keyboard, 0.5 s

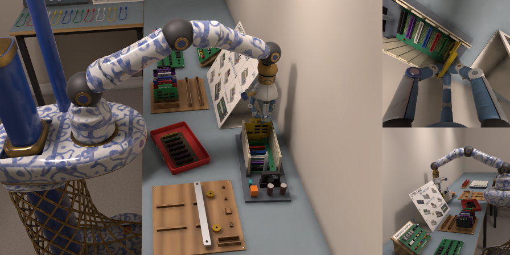R 227 885 1146, -4 100 -8, -1 8 100, 12, tips 0 -17 146, 10 7 145, -10 8 145. Base. Camera 1003, -2 63 78, 100 3 0

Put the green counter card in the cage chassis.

> a27 r89 w21 i1 z7 index 2 1 1 middle -2 1 0
